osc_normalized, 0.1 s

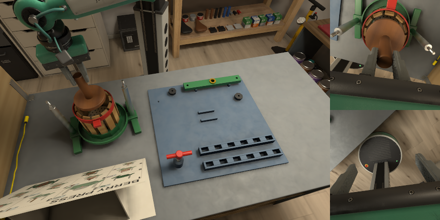R 402 -136 330, 0 0 -100, 0 -100 0, 110. L 633 64 285, -1 0 -100, 62 -79 -1, 27. Base. Camera 922 426 684, -53 -18 -83, -30 95 -2

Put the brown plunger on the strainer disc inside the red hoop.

[0.000, 0.000, 0.000, 0.000, 0.000, 0.000, -1.00, -0.001, 0.000, -0.069, 0.000, 0.000, 0.000, 0.67, 0.000, 0.000, 0.000]
